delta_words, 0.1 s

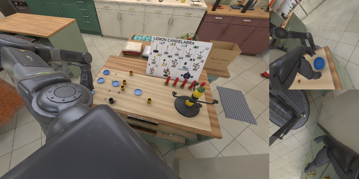R 248 717 -245, -47 48 -74, 42 86 30, 96, tips 15 -12 123, 24 105 124, 6 106 125, -10 40 66, -21 39 60. L -325 571 420, 0 100 1, -2 -1 100, 69, tips 15 -5 124, 24 -88 125, 7 -89 125, -10 -40 66, -22 -39 59. Base. Head 44 53. Camera 1452, 0 80 60, 100 0 0

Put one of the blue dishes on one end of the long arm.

R right 0t500500500i499500500m500500500r500500500l499500501 L down 11 tipaway 0 close 9t500495500i500502500m500502500r500500500l500500499 B500500500
